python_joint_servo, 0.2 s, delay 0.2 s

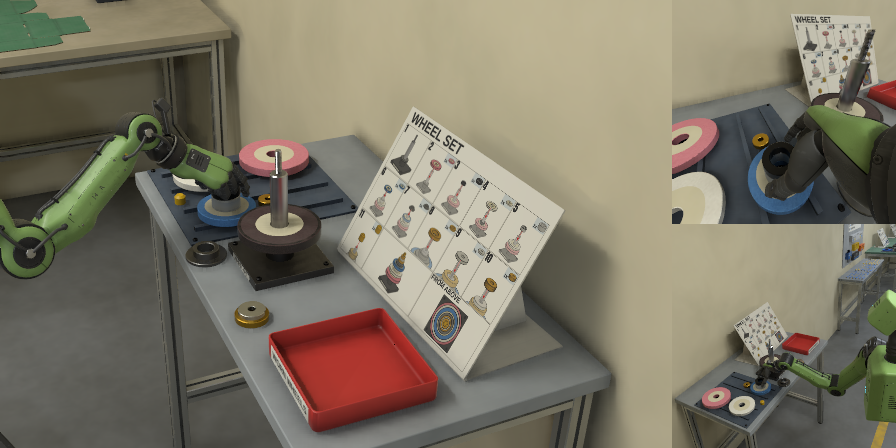R joints 25 20 100 -80 73, 635 -315 68, 49 26 -83, 46 -89 -1, 48, tips 15 4 125, 15 89 126, 6 44 72, -10 40 63. Torso joints 628. Base. Camera -338 -1612 930, 61 62 -50, 72 -70 2
arm.servo_j([0.428, 0.351, 1.745, -1.405, 1.276])
arm.gripper.move(0.048)
arm.move_thumb(0.015, 0.004, 0.125)
arm.move_index(0.015, 0.089, 0.126)
arm.move_middle(0.006, 0.044, 0.072)
arm.move_ring(-0.010, 0.040, 0.063)
torso.move(0.628)
base.move(0.000, 0.000, 0.000)

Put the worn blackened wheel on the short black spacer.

arm.servo_j([0.462, 0.356, 1.772, -1.467, 1.272])
arm.move_thumb(0.015, 0.003, 0.125)
arm.move_index(0.015, 0.090, 0.126)
arm.move_middle(0.006, 0.044, 0.075)
arm.move_ring(-0.010, 0.040, 0.066)
